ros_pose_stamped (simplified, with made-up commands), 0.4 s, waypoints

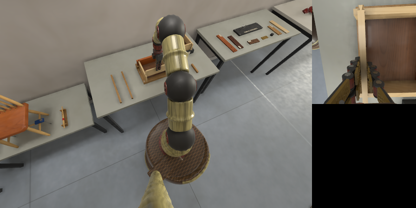R 608 -364 148, -2 1 -100, 96 -28 -2, 11. Base. Camera 27 147 994, 33 -28 -90, -64 -77 0
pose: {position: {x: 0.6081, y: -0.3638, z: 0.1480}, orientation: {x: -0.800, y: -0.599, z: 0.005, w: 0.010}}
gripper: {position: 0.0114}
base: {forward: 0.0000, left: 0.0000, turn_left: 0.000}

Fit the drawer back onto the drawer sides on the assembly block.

pose: {position: {x: 0.6085, y: -0.3642, z: 0.1099}, orientation: {x: -0.800, y: -0.599, z: 0.006, w: 0.012}}
gripper: {position: 0.0000}
base: {forward: -0.0001, left: 0.0001, turn_left: 0.000}
